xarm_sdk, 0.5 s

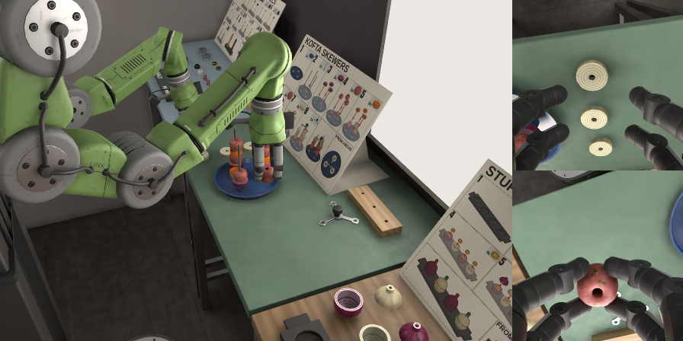R 428 -68 199, 1 0 -100, 34 94 0, 10, tips 18 -13 145, 18 13 145, -18 13 145, -18 -13 145. L 398 321 93, 20 -5 -98, 23 97 0, 50, tips 19 33 147, 18 -33 147, -18 -33 147, -18 33 147. Base. Camera 79 -794 795, 33 73 -59, 91 -41 -1
right.set_servo_cartesian([428.0, -68.2, 198.7, 179.8, 0.2, 160.2])
right.set_gripper_position(70)
right.move_thumb(18.4, -13.4, 145.4)
right.move_index(18.4, 13.0, 145.0)
right.move_middle(-18.4, 13.0, 145.2)
right.move_ring(-18.4, -13.1, 145.2)
left.set_servo_cartesian([398.2, 320.7, 92.7, -179.9, 11.8, 166.8])
left.set_gripper_position(338)
left.move_thumb(18.8, 33.2, 146.8)
left.move_index(18.4, -32.9, 146.6)
left.move_middle(-18.4, -32.6, 146.7)
left.move_ring(-18.4, 32.9, 146.7)
base.move(0.0, 0.0, 0.0)

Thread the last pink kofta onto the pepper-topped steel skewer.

right.set_servo_cartesian([441.4, -68.3, 193.1, 180.0, -0.4, 160.2])
right.set_gripper_position(0)
right.move_thumb(18.2, -6.9, 142.7)
right.move_index(20.4, 5.0, 142.0)
right.move_middle(-16.4, 4.0, 141.7)
right.move_ring(-16.4, -4.6, 142.2)
left.set_servo_cartesian([410.1, 320.9, 87.3, -179.7, 11.1, 166.8])
left.set_gripper_position(340)
left.move_thumb(18.8, 33.4, 146.9)
left.move_index(18.4, -33.7, 146.7)
left.move_middle(-18.4, -33.4, 146.7)
left.move_ring(-18.4, 32.7, 146.8)
base.move(-4.1, 0.0, -0.1)
